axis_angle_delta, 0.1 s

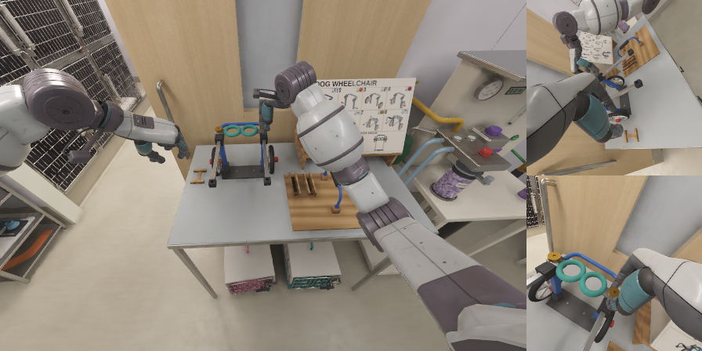R 761 -38 1125, 4 18 -98, 99 13 7, 10, tips 21 36 153, 23 79 155, 9 54 91. L 562 243 1163, 33 11 -94, -33 94 0, 18, tips 21 -31 153, 23 -85 155, 8 -54 93. Head -3 47. Camera 123 -4 1537, 68 -3 -73, -5 -100 0

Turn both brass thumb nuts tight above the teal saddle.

right position: 0.0 0.0 0.0; gripper: 0.0; thumb: 0.3 2.4 -0.9; index: 0.5 -2.7 -1.0; middle: 0.0 0.0 -0.4
left position: 0.0 0.0 0.0; thumb: 0.0 0.0 0.0; index: 0.0 0.0 0.0; middle: 0.0 0.0 0.0
